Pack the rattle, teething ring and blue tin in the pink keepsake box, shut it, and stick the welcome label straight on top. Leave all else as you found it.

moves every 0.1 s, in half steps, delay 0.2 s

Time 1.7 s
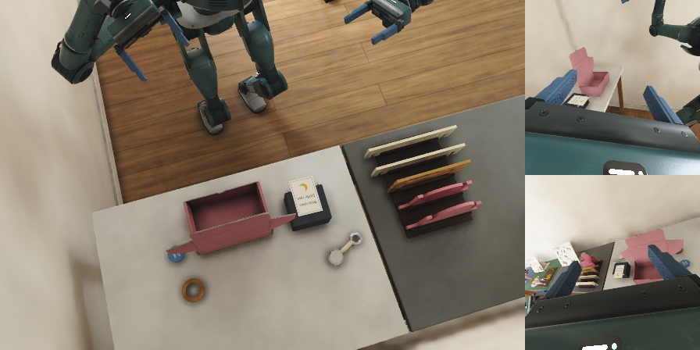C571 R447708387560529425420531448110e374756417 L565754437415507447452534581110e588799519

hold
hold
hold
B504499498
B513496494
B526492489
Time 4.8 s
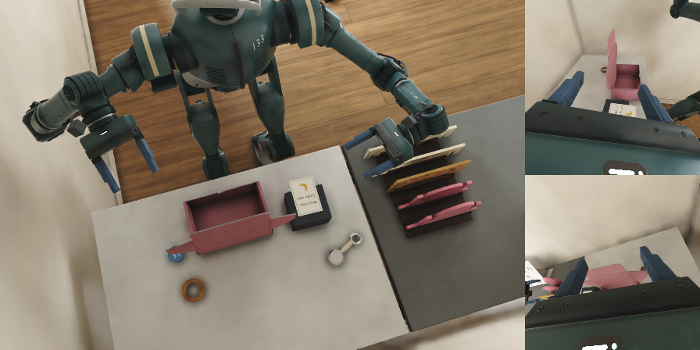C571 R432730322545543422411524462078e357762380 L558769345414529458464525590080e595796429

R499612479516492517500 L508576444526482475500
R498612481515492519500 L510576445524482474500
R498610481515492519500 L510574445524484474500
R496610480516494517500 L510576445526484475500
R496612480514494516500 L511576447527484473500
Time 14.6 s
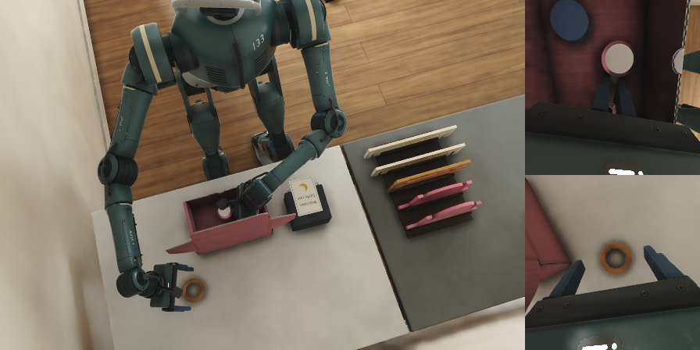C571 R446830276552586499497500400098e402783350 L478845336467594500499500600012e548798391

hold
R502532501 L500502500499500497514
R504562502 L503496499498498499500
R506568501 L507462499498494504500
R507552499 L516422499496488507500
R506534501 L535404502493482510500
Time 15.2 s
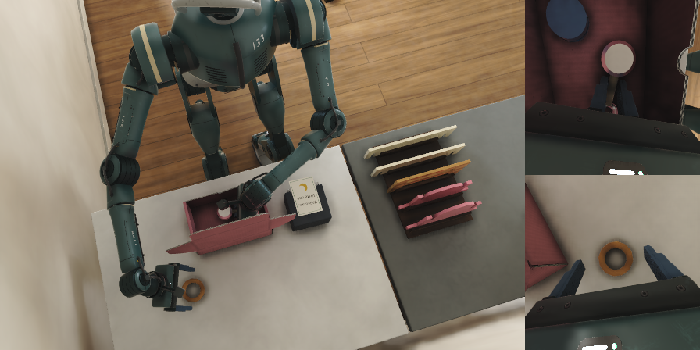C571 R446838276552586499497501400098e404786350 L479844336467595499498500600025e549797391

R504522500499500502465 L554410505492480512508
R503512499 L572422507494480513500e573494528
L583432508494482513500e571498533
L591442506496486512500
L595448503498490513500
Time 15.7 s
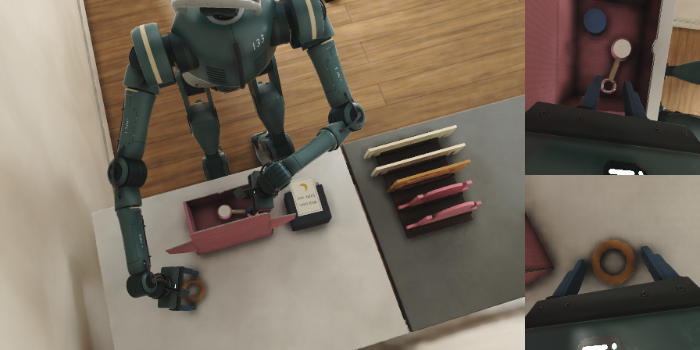C571 R448844276551586498497500400082e407788350 L492821337459590487481506598034e567794396

L596450497499492511500
L595452489499494511500
R502504501500500500495 L592450477502498510500
L584450462504500509500
R500504500 L558442442506500510500
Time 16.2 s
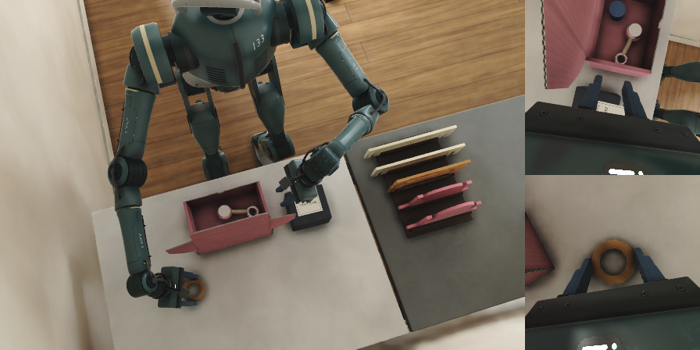C571 R448844276551586498497500400067e407788350 L517807337451585481472505596034e582790405

L531438435506502510500
L509460455504502506500
L502486483
hold
hold
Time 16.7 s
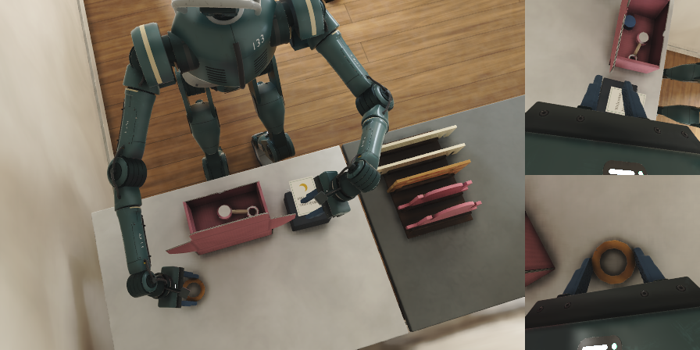C571 R448844276551586498497500400067e407788350 L528794325445582486473499596034e578780398

hold
hold
hold
L499502497
hold
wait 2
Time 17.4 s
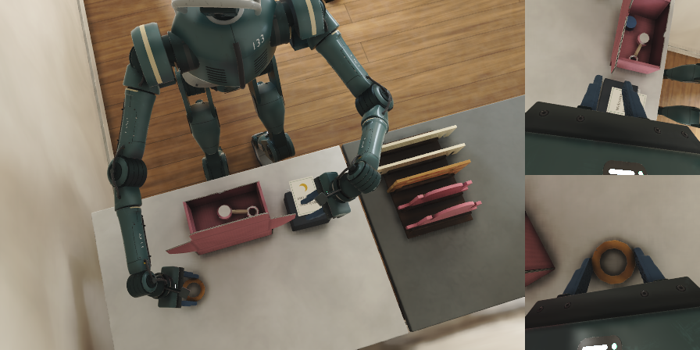C571 R448844276551586498497500400067e407788350 L528795324445582485473499596034e578780398

R477478506504508502500
R453454514507518504500
R425450525507526504500
R413466539506528505500
R424468558506528505500
R449462579506528505500
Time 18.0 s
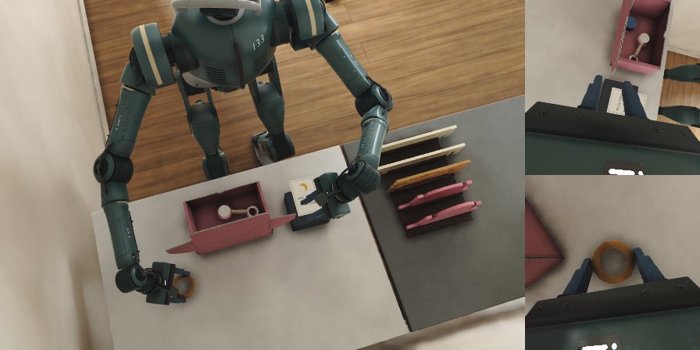C571 R436836280548587494482503402067e388788357 L528795324445582485473499596034e578780398

R478456592506528505500
R499454596504530504500
R516454598503530504500
R528454595503530504500
R545460590501530503500
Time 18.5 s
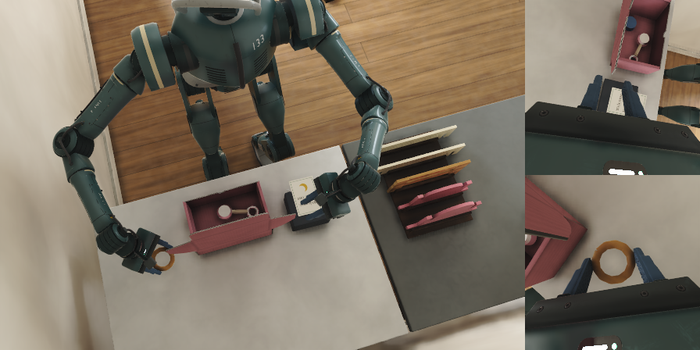C571 R427826301540590485456505410067e364781375 L528795324445582485473499596034e578780398

R561470580499530502500
R578482564497532501500
R592494544497534501500
R602506524496534500500
R605516510494534499500
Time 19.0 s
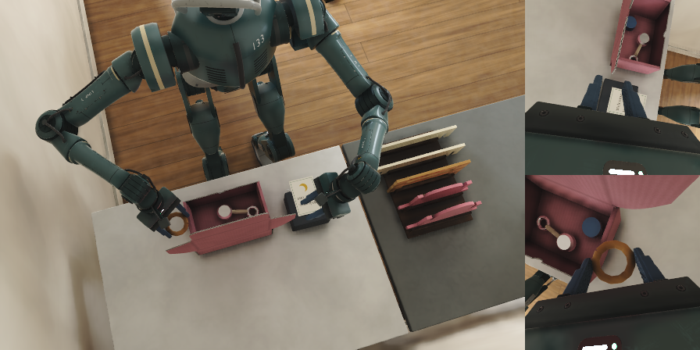C571 R442818322532591473432502427067e363780375 L528795324445582485473499596034e578780398

R603526500492536498500
R601534495492536498500
R595546494493536496500
R585558496491536496500
R564568497491532496500
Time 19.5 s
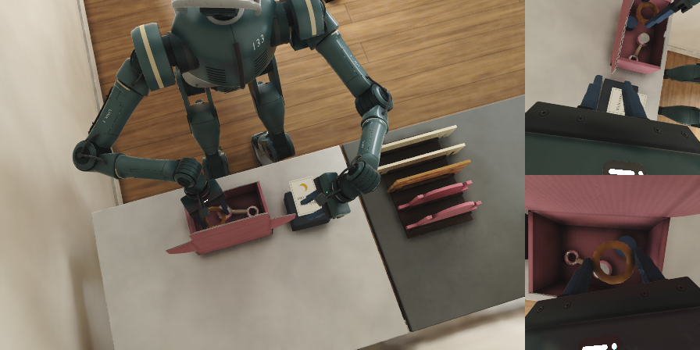C571 R469824324522589460412500452067e389796361 L528795324445582485473499596034e578780398

R544572497493526496500
R523564498495516497500 L500500500
R510548498
R500528500
R500508500
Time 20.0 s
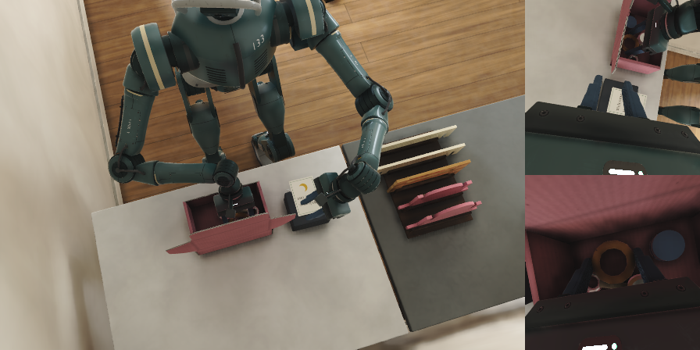C571 R482840323514586450404500473067e401806362 L528795324445582485473499596034e578780398

hold
hold
R498502499503500499514
hold
R498502499500500500500
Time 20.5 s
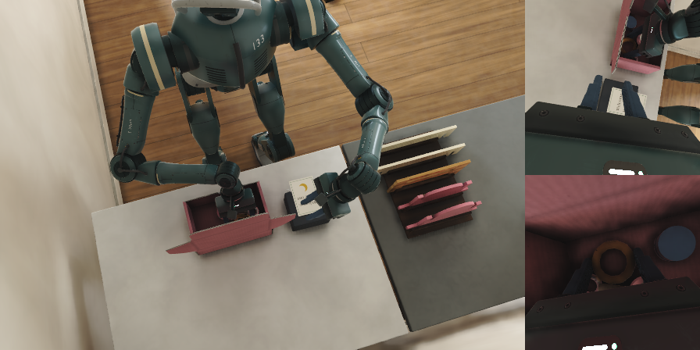C571 R483843323514586450404500473070e401807363 L528795324445582485473499596034e578780398

hold
R492484498500492500500
R479450496501478498500
R462428495499466497500
R446430495499462497500
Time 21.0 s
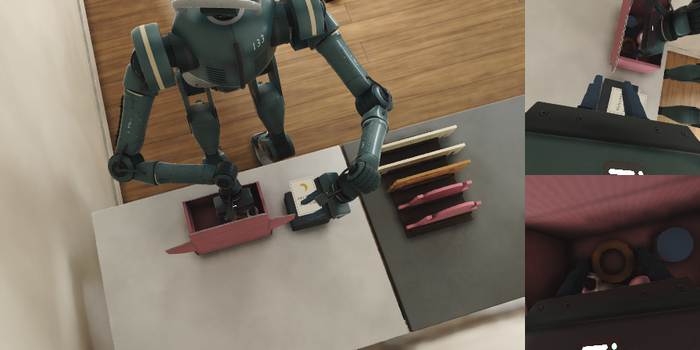C571 R480839322518586452406500466081e397804362 L528795324445582485473499596034e578780398

R436442494499462497460
R430448492499462497460
R428456491499460497460
R429460489499460497465
R430466487501462498500
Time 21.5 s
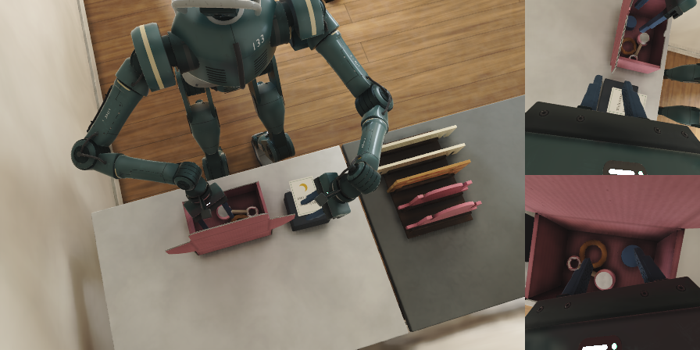C571 R464823321536584460424502435060e374789368 L528795324445582485473499596034e578780398

R431468486501462498500
R435468483499460497500
R436470481498460499500
R439474478498460499500
R442476477499460497500
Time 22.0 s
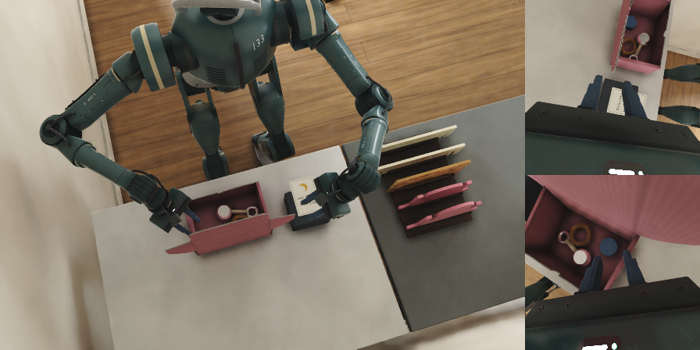C571 R445814316549584475451502413034e361777378 L528795324445582485473499596034e578780398

R444478474498462499500
R446476470498462499500
R454472468498460499500
R461468462498460499500
R473466460500460500500
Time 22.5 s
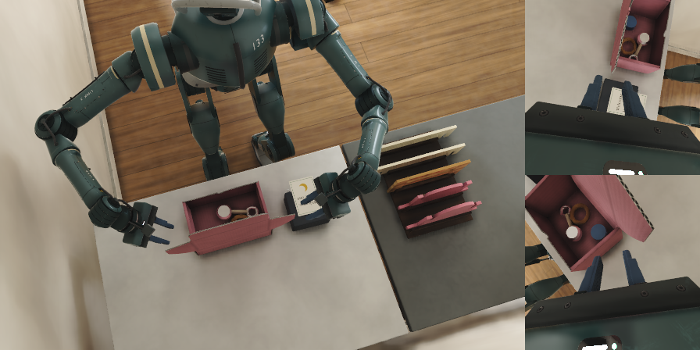C571 R431807309556582493485502401034e361776376 L528795324445582485473499596034e578780398

R490462457500462500500
R502458456497462501500
R505456458497462501500
R505466469497470501500
R504484484500484500500
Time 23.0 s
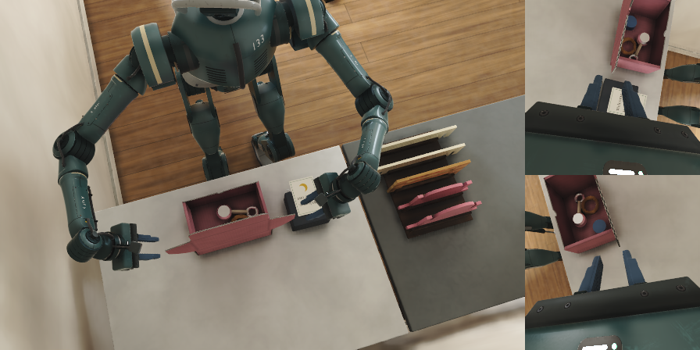C571 R428797298556582513521501402034e378775360 L528795324445582485473499596034e578780398

hold
R498500499
hold
R500500500
R510514503 L488518496
R523540507500502500500 L467546490
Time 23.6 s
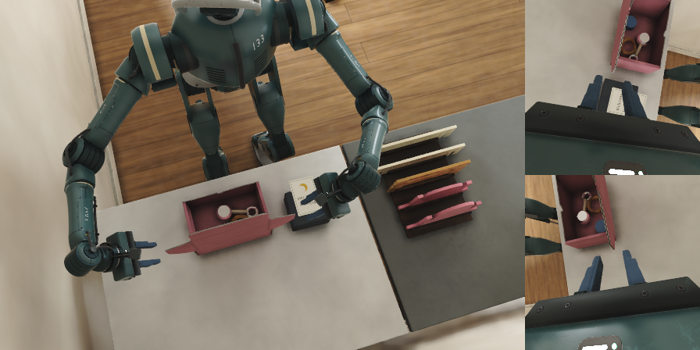C571 R428794296555582517528501404034e382773357 L528795324445582485473499596034e578780398

R533556510500502500482 L454562488500500500482
R533554510 L461558489
R529542510 L471544492
R521532506 L479532494
R513520505 L487520495
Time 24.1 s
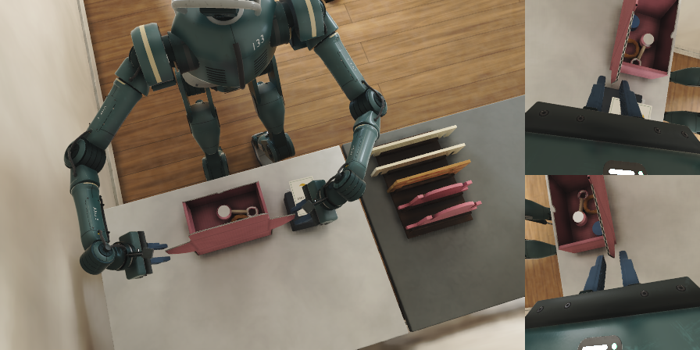C571 R435805298555582516527501404016e381779359 L520807322445582485473499596016e574786397

hold
hold
hold
R500500500500500500484 L500500500500500500484
hold
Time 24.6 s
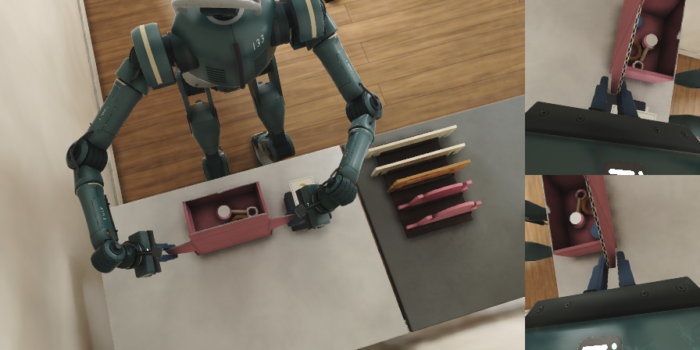C571 R437809299555582516527501404016e381780359 L517810321445582485473499596016e573787397

hold
hold
hold
hold
hold
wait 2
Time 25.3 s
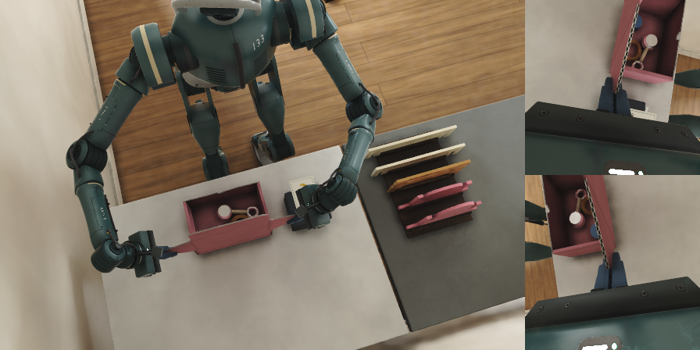C571 R437809299555582516527500404002e381780359 L517810321445582485473499596002e573787397

hold
L502498501
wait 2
R498500499 L500498500
hold
R499500502500502500500 L499500502500498500500
R498500508500516500500 L498500508500484500500e509516513
R496500516500532500500 L495500515498468499500
R497500523500538500500 L492500521498462499500
R497500523502540501500e449492544 L490500520500460500500
R501500521502540501500e452482541 L489500517500460500500
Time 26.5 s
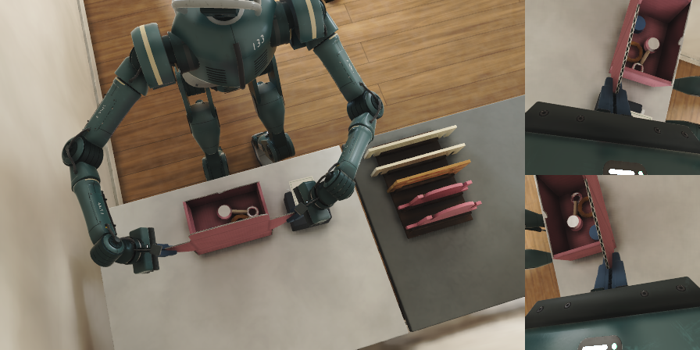C571 R437809301557582507512500401002e373781365 L517810323448582477458500591002e576791401

R503500521500540500500e458484539 L487500516500460500500
R504500522500540500500e463486537 L487500516500460500500
R504500522502538501500 L486500515500460500500
R507500521502538501500 L484500514500460500500
R508502520502540501500 L483500512500460500500
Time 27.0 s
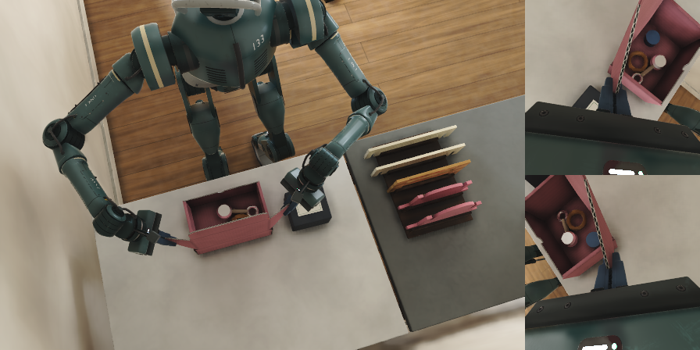C571 R437809306556582487479499402002e364778374 L514810328459582461431500573002e578794404

R511502519502540501500 L481500511500462500500
R511502519502540501500 L479500510500462500500
R511502519502538501500 L479500507499462502500
R512502517502538501500 L479500507499460502500
R514502516503538499500 L478500504502460501500
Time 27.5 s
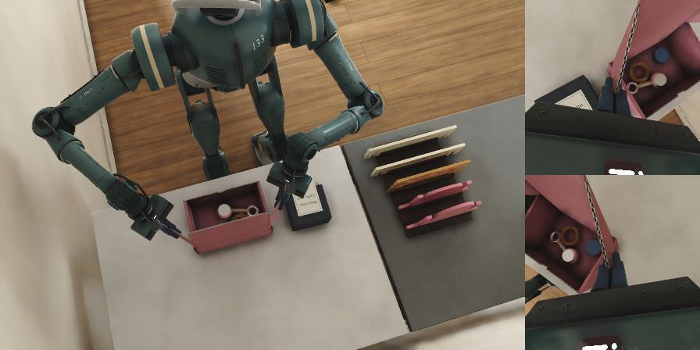C571 R439809312547582466442499419002e358773380 L509810331478582447408500539002e574797402

R517500515503538499500 L479500503502462501500
R518502513500540500500 L479500503502462501500e464490473
R519502512500538500514 L477500502499462502500e471472470
R520502510501530498500 L478500500500462500500e472464466
R521502508501518498526 L479500498502464501500e465466467
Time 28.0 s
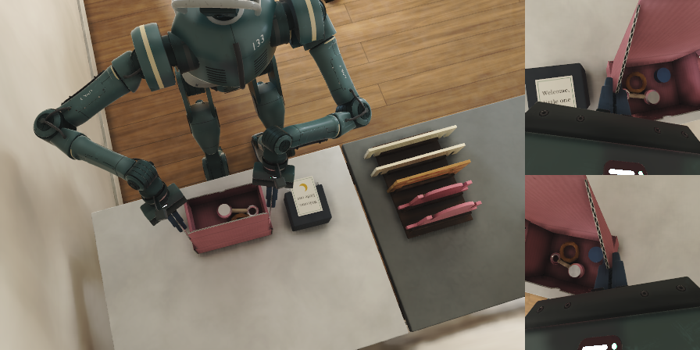C571 R443809316531582451416499445002e361776377 L504810332498582443400500503002e565795395

R524500510501500498500 L479500496501466503500e465468471
R526500511499482497532 L479500496501470503500e466468474
R523502512497470496500 L484500496501474503500e472474479
R521502513496464496524 L486502497500480500500e477480484
R517502511496462496500 L490502497500486500500e481484488
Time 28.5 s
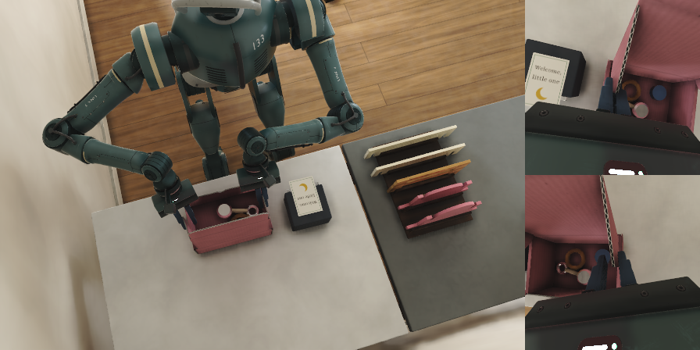C571 R449809318530581450414500448028e363778375 L499810332517582445404500471002e556786388

R512500511494462495516 L492500498501490503500e490486493
R508500511495462493500 L496500498
R505500512496462494509
R504500511496462494500
R501500512496462494500
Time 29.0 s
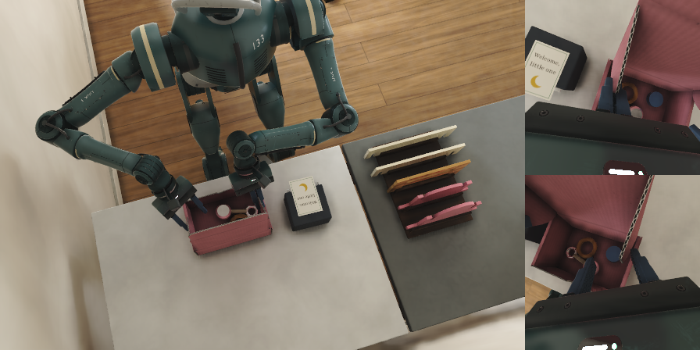C571 R452809321550577460437500423062e359775380 L497810331522582447408500461002e553783386

R498502513496462494500 L497502501497500501500e504496500
R495504513498460495500 L497504501496500500500e507490499
R494504513498460495500 L498506504492500498500e509490500
R490508511498462495500 L496508507487502498500e511490501
R488512514499466497500 L496514512479502496500e513486500
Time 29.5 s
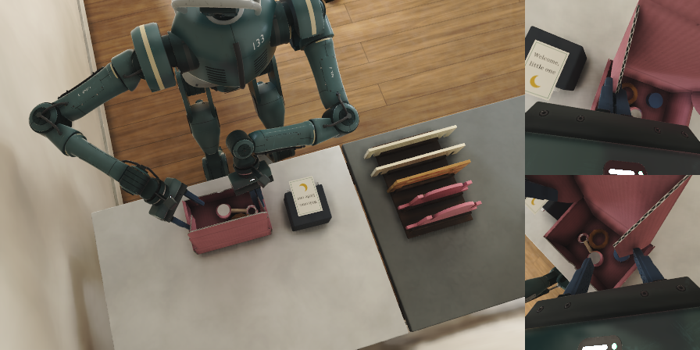C571 R451809324565573478467500405066e356773383 L497810331523581445408500461002e554781386

R489514517500470500500 L495518513474500494500e510484498
R489518517500472500500 L495522515471502492500e508482497
R488520514500474500500 L497522514471504492500e502480496
R488520514500480500500 L500524513471506490500e500480496
R489520512500484500500 L500524513471508490500e492478494
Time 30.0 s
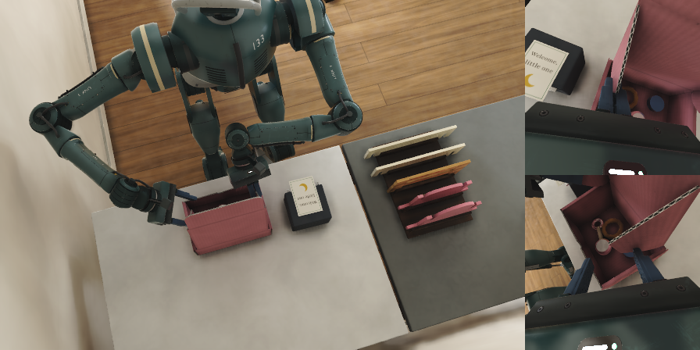C571 R448813328570572497495500400066e357774383 L496814335527564428407497463002e556777385

R487522512500488500500 L500524513474512489500e490474493
R487520507500490500500 L501524512477512488500e483466489
R488518505500492500500 L503522508481512488500e473452487
R491514504500494500500 L504518506488510489500e471450487
R495508502 L503512504494506495500e477470493
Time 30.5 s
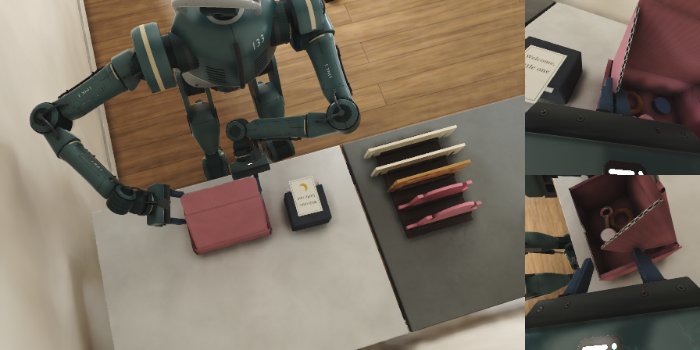C571 R445818331569572506508500400066e356775384 L497820338526539412404499472002e552768382

Le490490497
hold
hold
R500500500
hold
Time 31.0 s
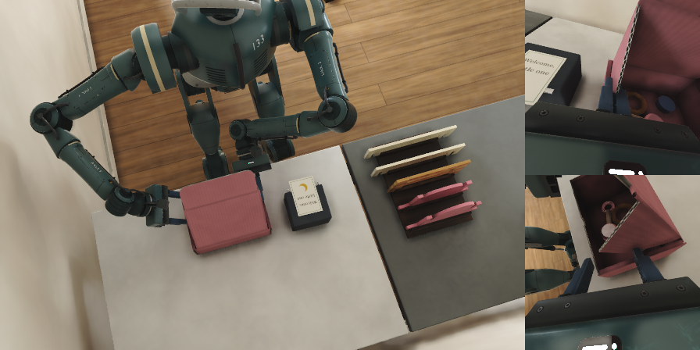C571 R444820331569572507510500400066e356775384 L497821338524533409403501475002e549764381

R483492494
R451474482499498502500
R447448471497496505500
R478424464494492508500
R507410463490490511500
R521404463489488512500
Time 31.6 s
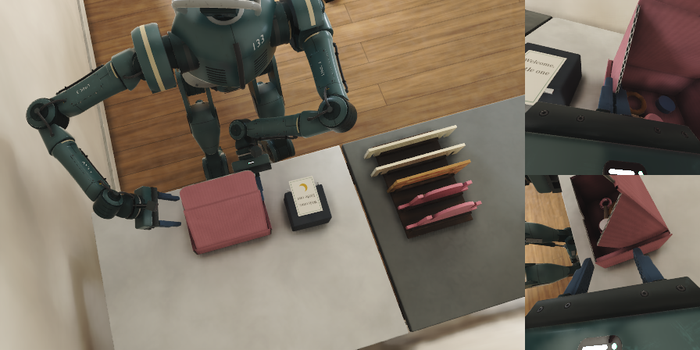C571 R436812327567574507512499401066e356773384 L497821338524533409403501475002e549764381

R521400463491488513500
R521400463491488513500e556490429
R529412470489490512500
R543428481490492511500
R564456498495494511500
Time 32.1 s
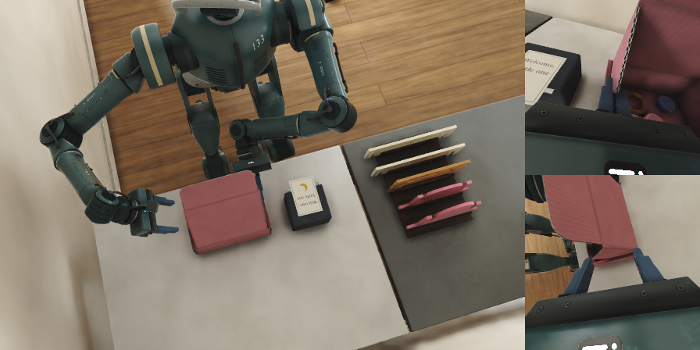C571 R441786318558581507523492403066e369772367 L497821338524533409403501475002e549764381

R583482517496498512500
R599500530496500512500
R602504533496502509500
R591508537496500507500
R570516544498500504500
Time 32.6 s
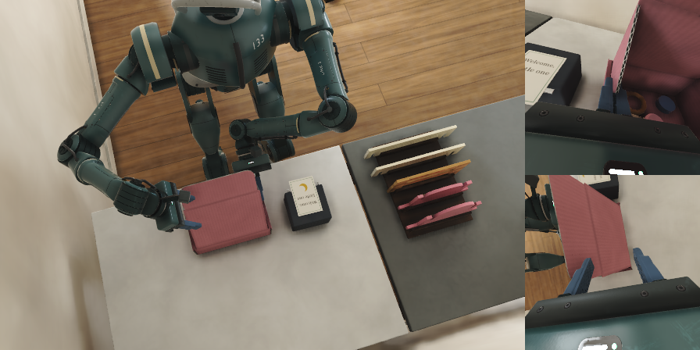C571 R461778321549587505527490404066e385771355 L497821338524533409403501475002e549764381

R544522542499500502506
R514524534
R497528528
R493534528
R493542523
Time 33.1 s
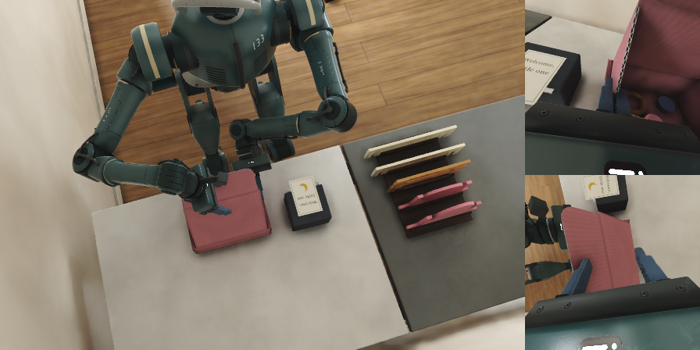C571 R474782331546589503527489404071e388773353 L497821338523533408403501476002e549764381

R494548517
R496550509
R497548501
R500544496
R500540491
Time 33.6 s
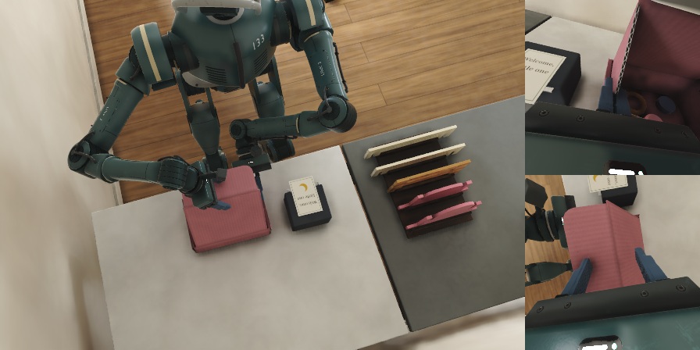C571 R473793335547588503527489404071e383778357 L497822339523533408403501476002e549764381

R501536489502500501493
R501534489
R503528490504500502488
R504522488513500505500
R502518487513500505496
